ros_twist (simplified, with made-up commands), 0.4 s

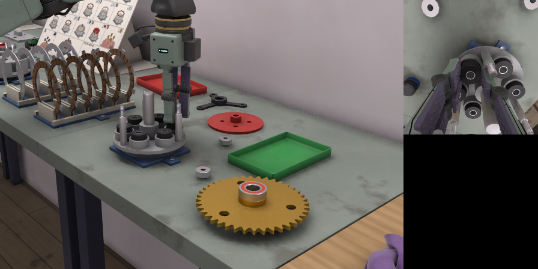R 553 -317 80, 0 0 -100, -97 -25 0, 26. Base. Camera -193 -908 417, 76 53 -38, 58 -81 1

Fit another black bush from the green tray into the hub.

twist: {linear: {x: -0.001, y: 0.000, z: -0.048}, angular: {x: 0.00, y: 0.00, z: 0.00}}
gripper: {position: 0.015}
cmd_vel: {linear: {x: 0.000, y: 0.000}, angular: {z: 0.000}}
